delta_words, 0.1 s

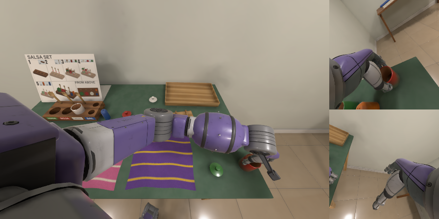R 572 225 59, 0 100 0, 47 0 88, 96, tips 15 -12 123, 21 106 124, 4 106 125, -13 107 122. L 366 476 144, 0 100 0, -98 0 -17, 53, tips 15 -8 125, 24 -75 126, 7 -77 126, -10 -40 66. Base. Head 28 48. Camera 538, 0 74 67, 100 0 0

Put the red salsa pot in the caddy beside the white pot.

R right 0 L right 0 close 18t501486499i499505498m499508497r500500498 B500500500
